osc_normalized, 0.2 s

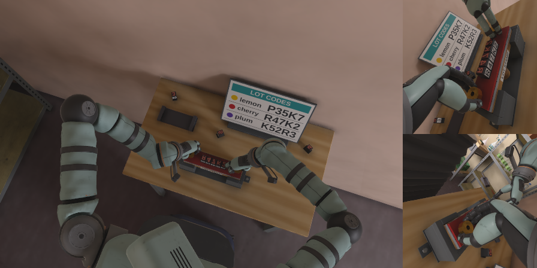R 388 -83 961, 0 -1 -100, -34 94 -1, 22, tips 12 21 104, 20 56 106, 6 57 105. L 389 91 964, 0 1 -100, -82 58 0, 22, tips 13 -21 105, 21 -55 106, 5 -56 105. Base. Camera 101 -62 2256, 27 10 -96, 32 -95 -1

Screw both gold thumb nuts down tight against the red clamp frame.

[0.001, -0.002, 0.003, 0.003, 0.007, -0.617, 0.83, 0.000, 0.011, -0.003, 0.000, -0.008, -0.001, 0.000, -0.007, -0.002, -0.001, -0.003, 0.002, -0.006, 0.008, -0.613, 0.84, 0.001, -0.013, -0.006, -0.002, 0.009, -0.002, 0.000, 0.011, -0.003, 0.000, 0.000, 0.000]
